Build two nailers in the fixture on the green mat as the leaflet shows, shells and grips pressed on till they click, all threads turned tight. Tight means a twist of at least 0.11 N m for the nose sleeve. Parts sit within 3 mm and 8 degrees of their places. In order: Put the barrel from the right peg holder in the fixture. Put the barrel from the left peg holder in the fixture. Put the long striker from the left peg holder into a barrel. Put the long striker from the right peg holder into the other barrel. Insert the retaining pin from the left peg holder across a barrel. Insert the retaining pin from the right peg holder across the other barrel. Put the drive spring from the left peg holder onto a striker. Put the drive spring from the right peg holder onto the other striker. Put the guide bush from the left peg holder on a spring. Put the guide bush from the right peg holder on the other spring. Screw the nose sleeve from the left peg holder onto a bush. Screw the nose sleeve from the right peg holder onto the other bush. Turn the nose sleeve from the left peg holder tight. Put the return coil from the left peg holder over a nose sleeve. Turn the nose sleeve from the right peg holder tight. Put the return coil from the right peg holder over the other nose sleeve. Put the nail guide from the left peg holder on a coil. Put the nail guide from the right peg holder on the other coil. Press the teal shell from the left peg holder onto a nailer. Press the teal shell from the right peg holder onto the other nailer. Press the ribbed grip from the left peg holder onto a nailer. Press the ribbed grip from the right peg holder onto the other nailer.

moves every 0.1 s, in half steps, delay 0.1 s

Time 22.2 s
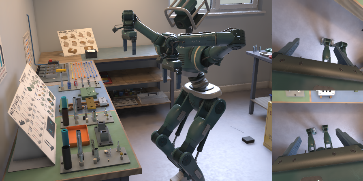C519 R486597700500600501455499590110e486556774 L540621611499600500454500589110e615565608

hold
R500494500 L500494500
R500480500e500482500 L500480500e500482500
R500464500e500464500 L500464500e500464500
R500454500e500454500 L500452500e500454500
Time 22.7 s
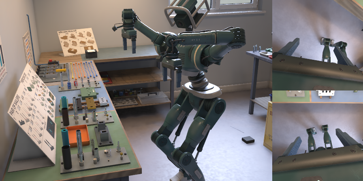C519 R486593700500600501455499589110e486555774 L540618611499600500454500589110e615564608

R500452500e501454499 L500450500e500454500
R500454500e500456500 L500456500e500456500
R500466500e499460501 L500468500e500460500
R500484500e497476503 L500484500e500476497
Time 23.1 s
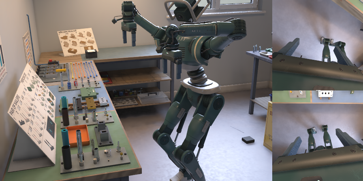C519 R486583700500600501455499589110e486545773 L540607611499600500454500589110e615554608

hold
hold
hold
hold
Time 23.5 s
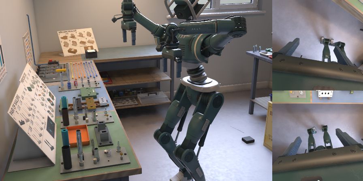C519 R486582700500600501455499590110e486542774 L540607611500600500454500589110e615551608

hold
R500500500 B501501500
B502504499
B504508497
B507511496
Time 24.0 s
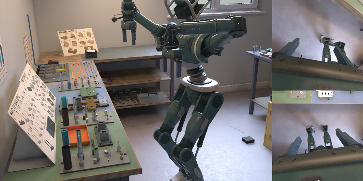C519 R486582700500600501455499590110e486542773 L540606610499600500454500589110e615551607

B509514495
B510517494
B512520493
B514523492
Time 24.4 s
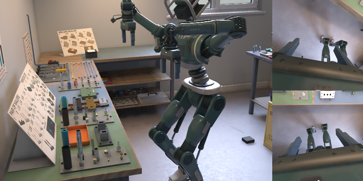C519 R485582694500600501457499590110e486542768 L537606604500600500456500590110e613551600

B515526491
B517528490
B518530489
B520532488
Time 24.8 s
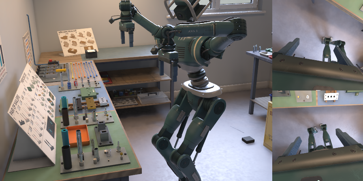C519 R484582686500600501459499591110e486542758 L534606594500600500458500591110e608551587

B521534487
B521536487
B522537487
B523538487
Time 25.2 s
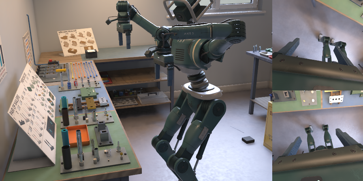C519 R480582671500600501463499593110e486542744 L526606578500600500461500592110e601551569

B523538486
B523539486
B524539486
B524538486
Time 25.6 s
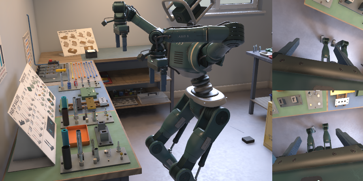C519 R476582656500600501467499594110e485542729 L518606561499600500465500594110e593551549

B523537486
B522537487
B522537488
B521535488
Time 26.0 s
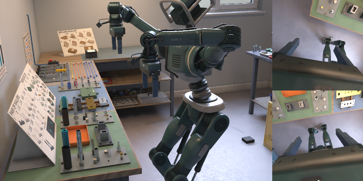C519 R471582641500600501471499596110e483542714 L510606544499600500469500595110e584551529

B520533488
B519531488
B518529489
B516527490
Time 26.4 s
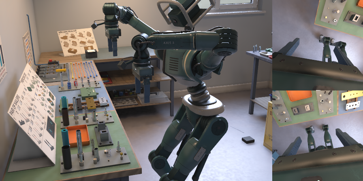C519 R467582628500600501474499597110e481542700 L502606530499600500473500596110e575551512

B514524492
B513522493
B511519493
B509516494
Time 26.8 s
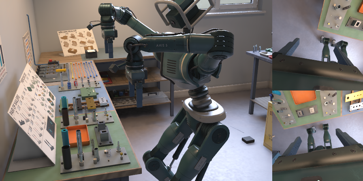C519 R463582619500600501477499597110e479542690 L495606520499600500475500597110e568551500

B508513495
B506509497
B504506498
hold
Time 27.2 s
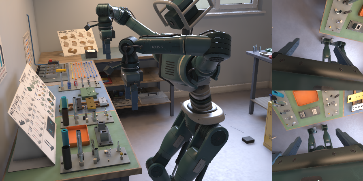C519 R461582614500600501478499598110e478542685 L492606514499600500477500597110e564551493

hold
hold
hold
hold
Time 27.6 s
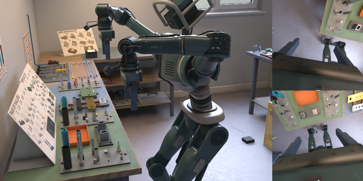C519 R461582613500600501478499598110e478542685 L491606514499600500477500597110e564551493

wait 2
L501500496500498500500
L504500487501496501500
L506500481503492503500e517508496
L509500476503490503500e521510495
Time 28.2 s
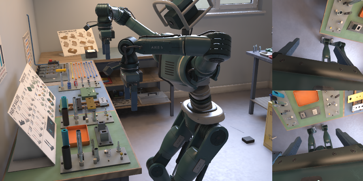C519 R461582613500600501478499598110e478542685 L491606513499600500476499597110e565552492

L510500471502488504500e524512495
L513504465504486504500e528518493
L515506463506484505500e531526490
L517508461507484504500e531528490
